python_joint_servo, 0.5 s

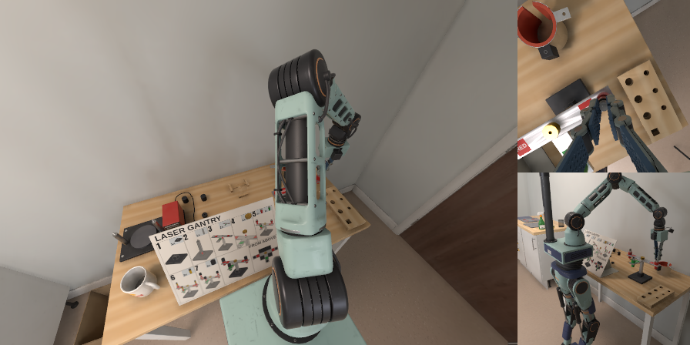R joints 15 43 -44 97 42 51 -62, 413 -387 213, 11 -4 -99, -26 -97 1, 12. Torso joints 446. Base. Camera -5 105 784, 65 -27 -71, -38 -93 0
arm.servo_j([0.269, 0.747, -0.775, 1.695, 0.741, 0.898, -1.090])
arm.gripper.move(0.012)
torso.move(0.446)
base.move(0.000, 0.000, 0.000)

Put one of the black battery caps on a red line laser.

arm.servo_j([0.268, 0.745, -0.776, 1.696, 0.738, 0.899, -1.088])
arm.gripper.move(0.029)
